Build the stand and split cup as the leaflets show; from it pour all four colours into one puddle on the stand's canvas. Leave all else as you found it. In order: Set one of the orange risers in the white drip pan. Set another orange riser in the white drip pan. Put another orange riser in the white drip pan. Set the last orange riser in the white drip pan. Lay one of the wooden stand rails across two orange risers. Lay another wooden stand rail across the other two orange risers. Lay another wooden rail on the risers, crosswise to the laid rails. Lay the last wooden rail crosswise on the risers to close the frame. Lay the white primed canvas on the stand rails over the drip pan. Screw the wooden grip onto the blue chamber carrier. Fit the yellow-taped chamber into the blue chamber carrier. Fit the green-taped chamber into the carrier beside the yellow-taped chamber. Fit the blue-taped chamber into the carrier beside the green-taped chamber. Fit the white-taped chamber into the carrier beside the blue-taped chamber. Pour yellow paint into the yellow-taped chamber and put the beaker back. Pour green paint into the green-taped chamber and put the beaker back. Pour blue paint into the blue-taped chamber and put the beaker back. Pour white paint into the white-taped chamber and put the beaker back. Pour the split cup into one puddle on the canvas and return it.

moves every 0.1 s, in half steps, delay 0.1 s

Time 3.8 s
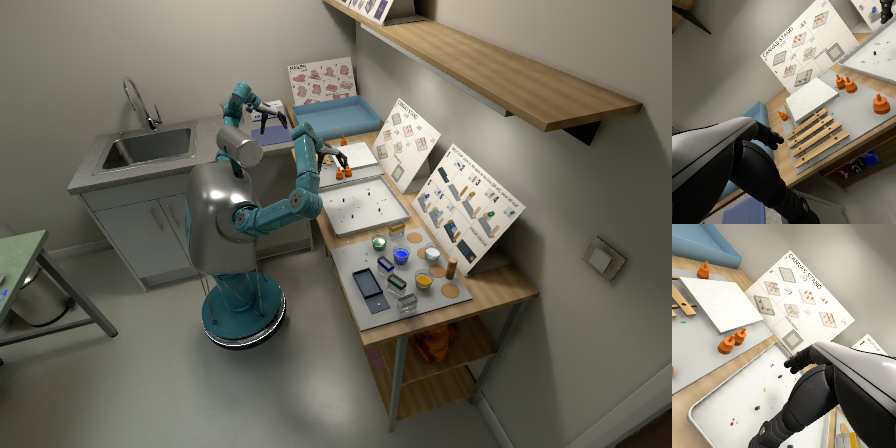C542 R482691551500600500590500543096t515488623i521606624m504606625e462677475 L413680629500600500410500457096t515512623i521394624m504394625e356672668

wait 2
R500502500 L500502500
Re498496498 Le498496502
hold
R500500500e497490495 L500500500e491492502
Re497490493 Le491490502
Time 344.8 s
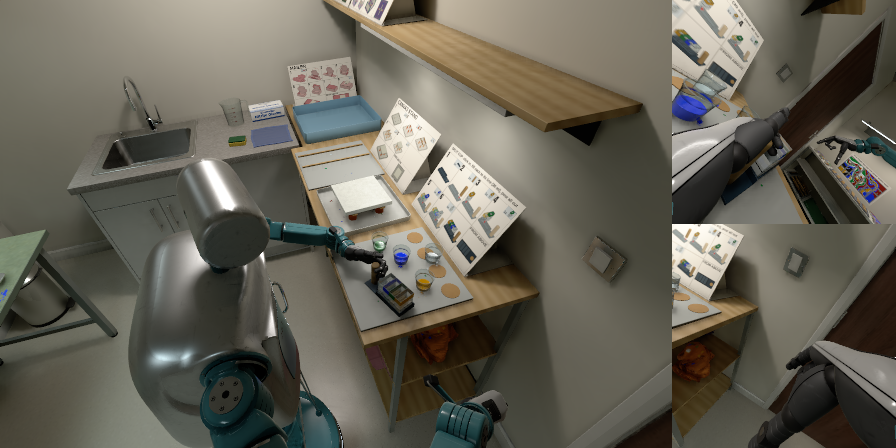C542 R561701320492596526596500529071t515488623i516605624m506543574e497643243 L510712422498500400400500502000t565404579i523420605m505415612e417700470

hold
Li499499500
hold
hold
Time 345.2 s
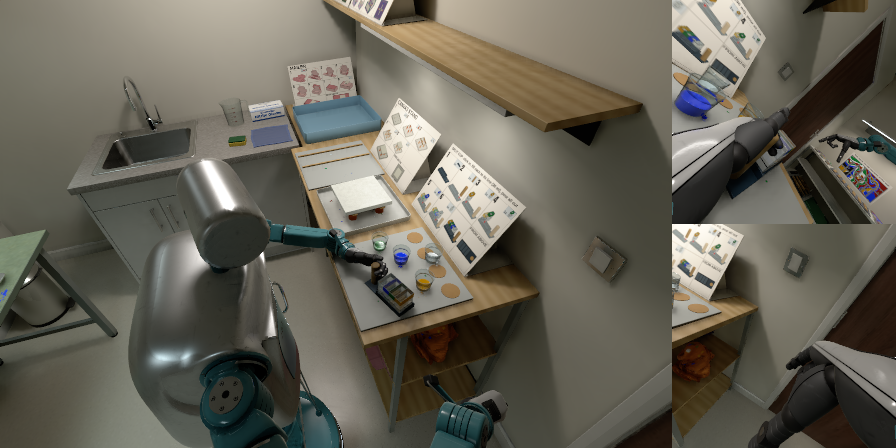C542 R561701320492596526596500529071t515488623i516605624m506543574e497643243 L510713422498500400400500502000t565404579i523419605m505415612e417700470

Lm500515492
Li500501500
Lm500514492
Li500507495m500503498
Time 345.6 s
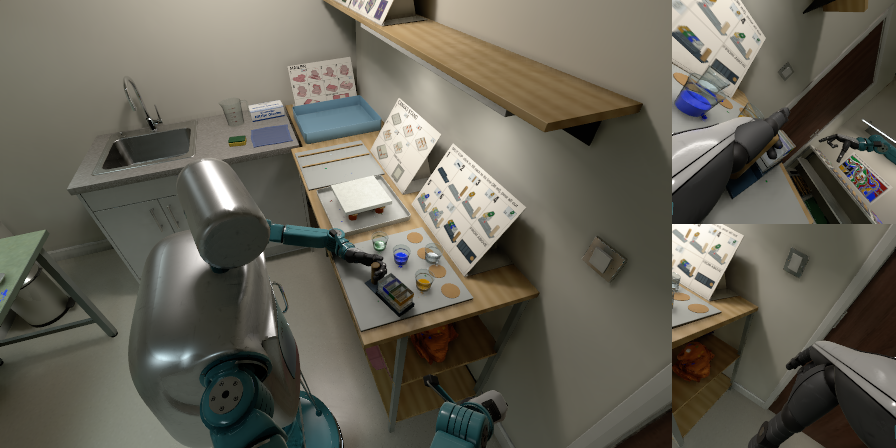C542 R561701320492596526596500529071t515488623i516605624m506543574e497643243 L510713422498500400400500502000t565404579i523419605m505429604e417700470

Lt498499500i500508495m500505496
Lt496499500i500509495m500506495
Li500509495m500507494
Lt496498500i500510494m500508492
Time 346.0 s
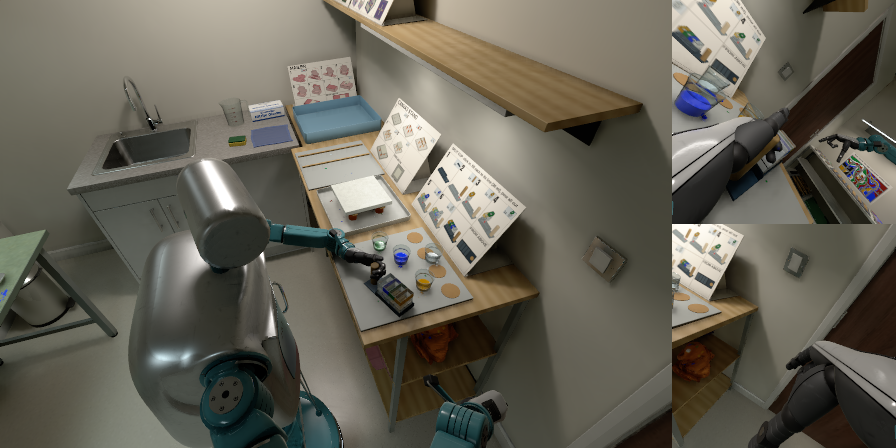C542 R561701320492596526596500529071t515488623i516605624m506543574e497643243 L510713422498500400400500502000t562403579i523428599m505435599e417700470

L500500500t495498499i500509493m500507492
Lt495498499i500507494m500506493
L502500500i500506494m500505493
L502500498t497499499i500505494m500504493
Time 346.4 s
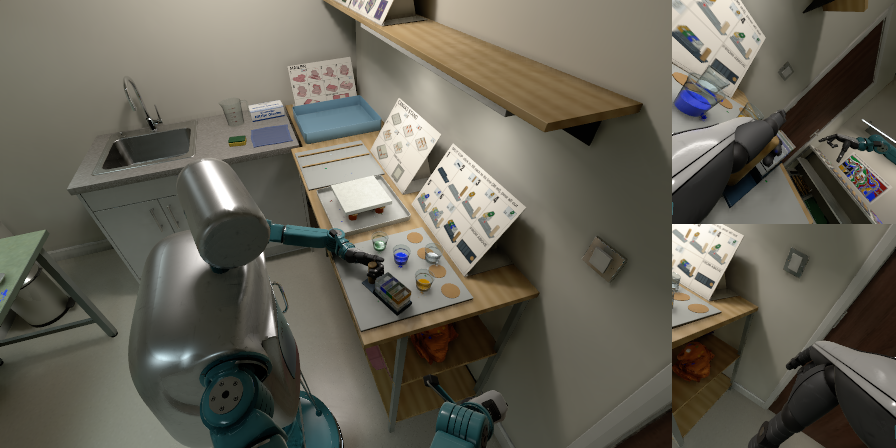C542 R561701320492596526596500529071t515488623i516605624m506543574e497643243 L510713422498500400400500502000t557401578i523439592m505443590e417700470

L502500498i500505494m500504493
L503500496i500505494m500503493
L505500497i500504494m500503493
L505500495i500504494m500503493
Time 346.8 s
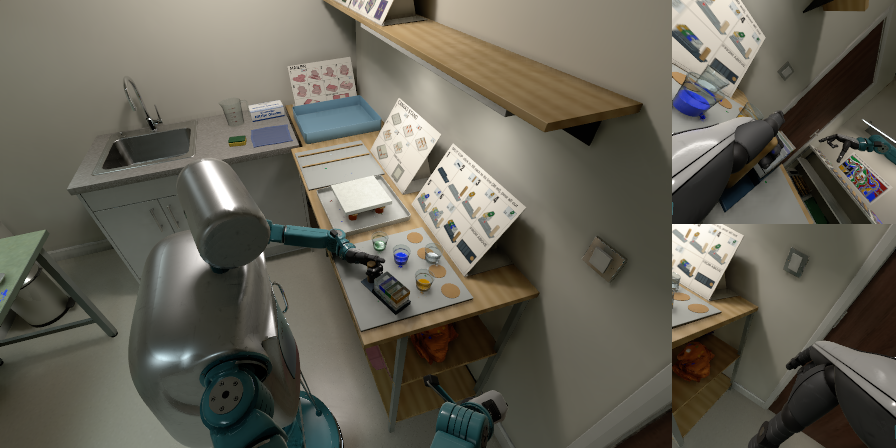C542 R561701320492596526596500529071t515488623i516605624m506543574e497643243 L511713421498500400400500502000t554400578i522445586m505448583e418700470

L507500495i500503494m500502493
L510500492i500503494m500502493
L510500490i500503494m500501493
L510500490i500502494m500501493
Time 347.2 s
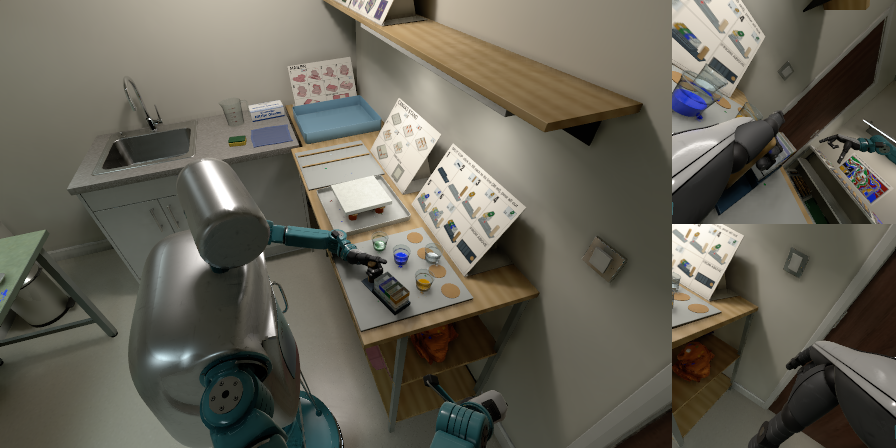C542 R561701320492596526596500529071t515488623i516605624m506543574e497643243 L513713420498500400400500502000t554400578i522449580m505453577e420701469

L510500492i500502494m500501493
L508500491i500502494m500501493
L506500493t502500501i500502494m500500493
L506500493t504501501i500501494m500500493
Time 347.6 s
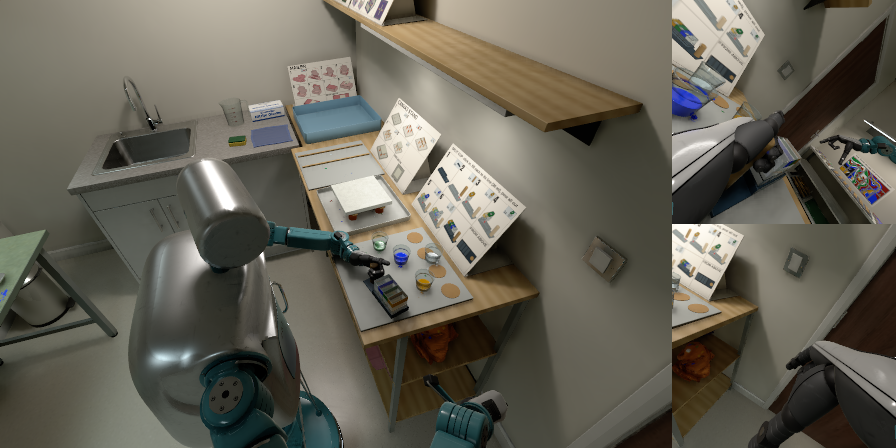C542 R561701320492596526596500529071t515488623i516605624m506543574e497643243 L515713418498500400400500502000t555400578i522453576m505456572e421702468

L505500495t506502501i500501493m500500493
L503500495t506503501m500500493
L503500496500502500500i500501493m500500493
L503500496
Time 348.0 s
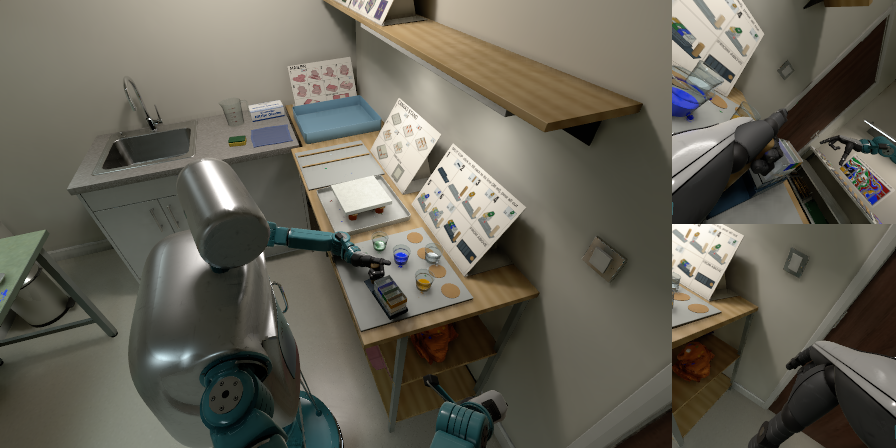C542 R561701320492596526596500529071t515488623i516605624m506543574e497643243 L516713417499500400400500501000t563404579i522456573m505459569e422702468

L503500496
Li500500495m500500495
L501502496
Li500499496m500499497
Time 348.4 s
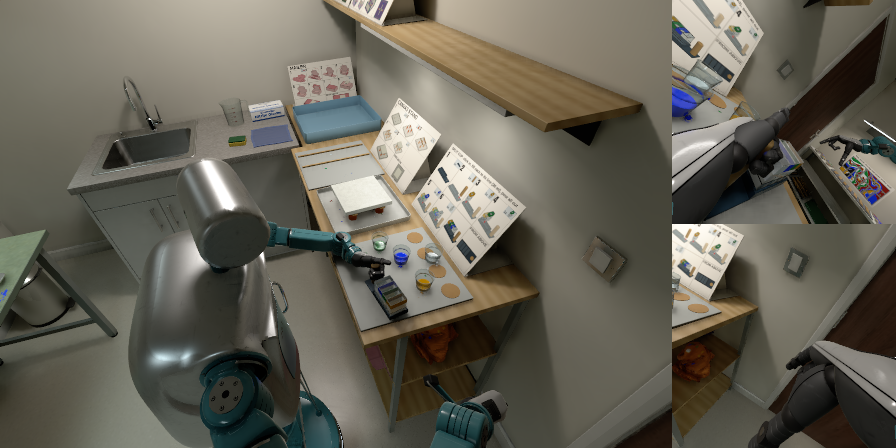C542 R561701320492596526596500529071t515488623i516605624m506543574e497643243 L516713417498500400400500502000t565405579i522458571m505460567e423702468

L501502496i500499496m500499497
Lm500498496
L501500496i501499495m500498495
L501500494
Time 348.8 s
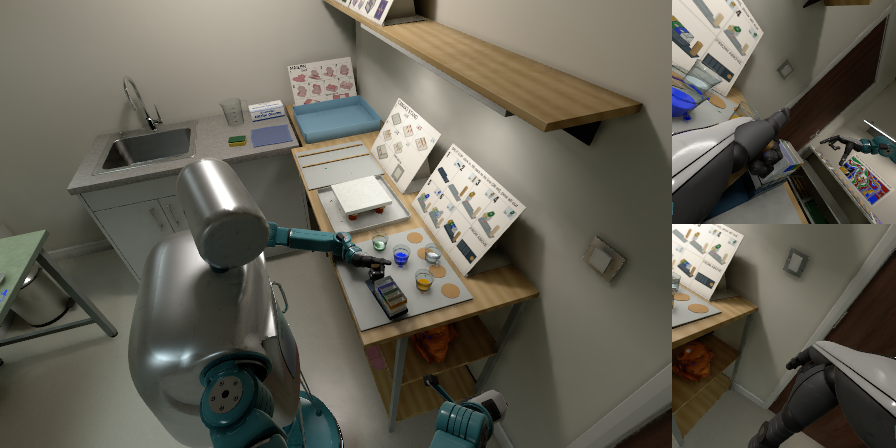C542 R561701320492596526596500529071t515488623i516605624m506543574e497643243 L516713417498500400400500502000t565405579i522458571m505461567e423702468

Li501500493m500499493
Li500500493m500499493
Lm500499493
Li500500493m500499493
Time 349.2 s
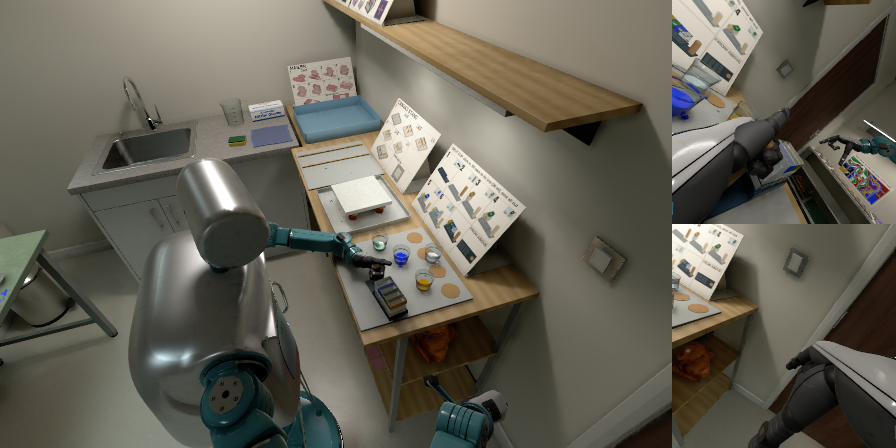C542 R561701320492596526596500529071t515488623i516605624m506543574e497643243 L516713416498500400400500502000t566405579i522459569m505462565e423702467

L500502500m500498493
Lm500498493
L500502500i500499493m500498493
hold
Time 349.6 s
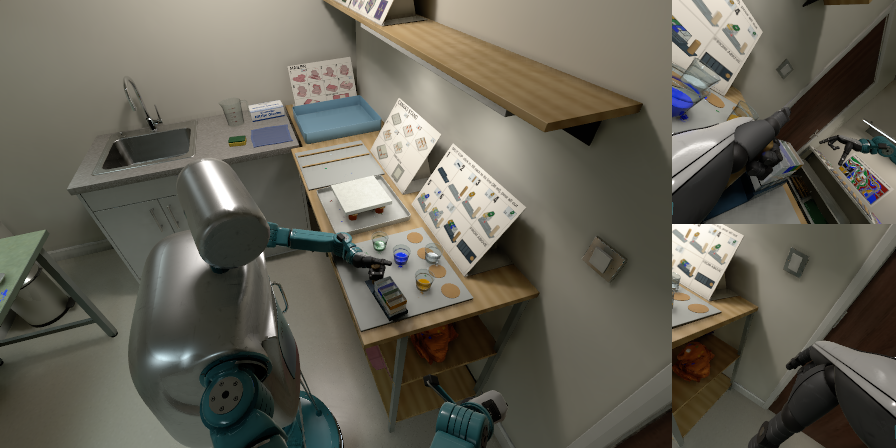C542 R561701320492596526596500529071t515488623i516605624m506543574e497643243 L517713416498500400400500502000t566405579i522460568m505463563e423702467

Lm500498493
L500498500i501499493e501494506
L500480500m500498493e499488514
L500458502e496482522
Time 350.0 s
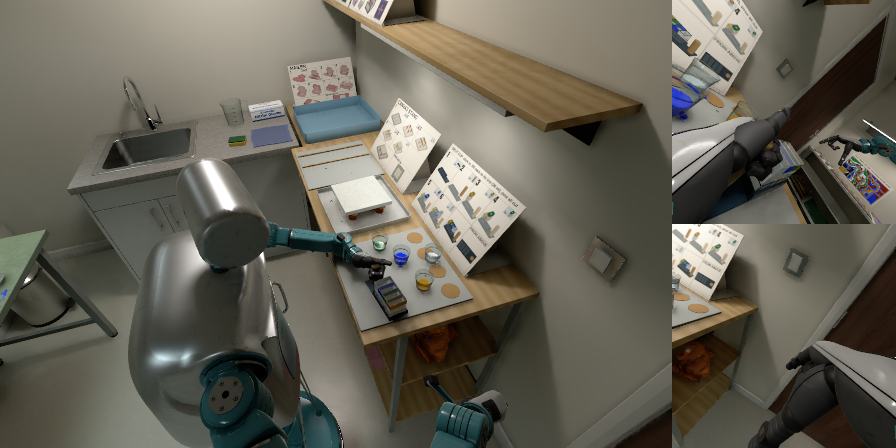C542 R561701320492596526596500529071t515488623i516605624m506543574e497643243 L517713416498500400400500502000t566405579i522461567m505463562e423701468

L500436502i500499493e496474528
L500422502i500498495m501497496e497468532
L499420504500498500500e495468532
L498426510498496498500i501499493m500497494e492468529
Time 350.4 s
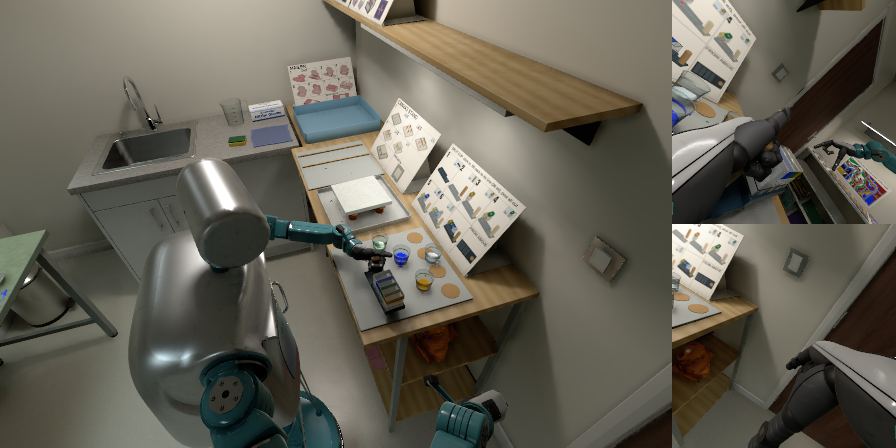C542 R561701320492596526596500529071t515488623i516605624m506543574e497643243 L516700416498500400400499502000t566406579i522462567m505464561e422695475

L497440524498490498500
L494454540498484498500
L489472561498476500500i500499493
L486486577498468498500e435496499
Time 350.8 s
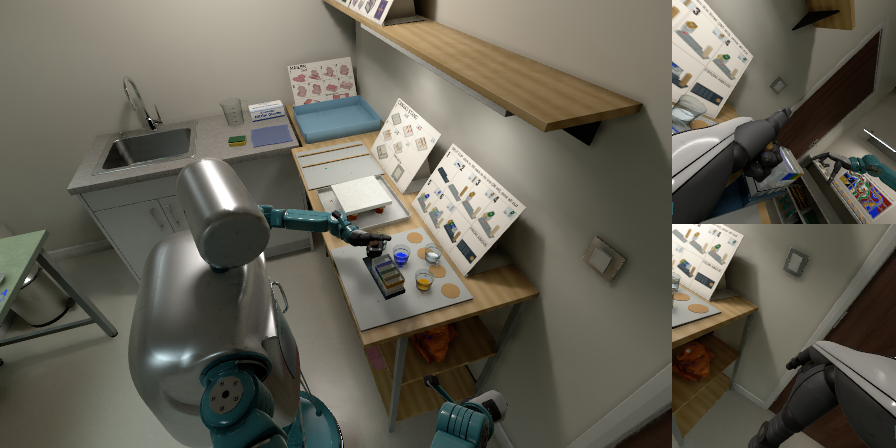C542 R561701320492596526596500529071t515488623i516605624m506543574e497642243 L516688422507500400400500493000t567406579i522463566m505464560e416689480

L484496589498462498500
L483500591496462497500i501498493e433512480
L485500593496462497500e440514473
L485502593498460498500
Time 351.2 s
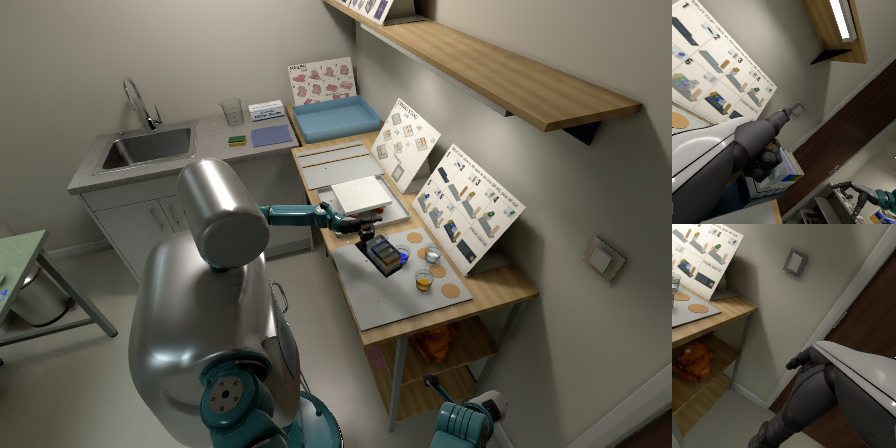C542 R561701320492596526596500529071t515488623i516605624m506543574e497643243 L514687441532499405405501468000t567406579i522463566m505465559e402690477

L483500591498460498500
L483500591498462498500
L485500591498462498500
L485502591498460498500
